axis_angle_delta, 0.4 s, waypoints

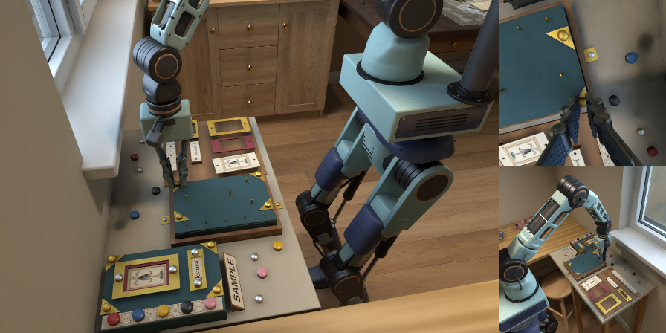R 540 74 59, 1 0 -100, 100 -3 1, 12. Base. Camera 509 729 632, -16 -75 -65, -98 21 0

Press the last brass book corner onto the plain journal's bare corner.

rotation: 0.22 0.98 -0.03 0.1; gripper: 2.7
base: 0.0 0.0 0.0
